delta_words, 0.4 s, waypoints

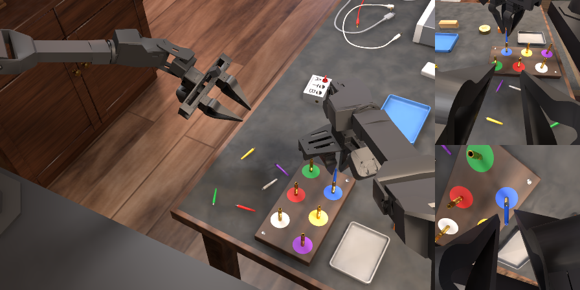R 152 755 573, 0 100 -2, 96 0 27, 17. L -25 681 675, 76 47 -45, -59 21 -78, 28. Camera 853, -8 75 65, 99 11 0

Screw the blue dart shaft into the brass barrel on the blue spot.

R right 0 ccw 33 close 1 L right 0
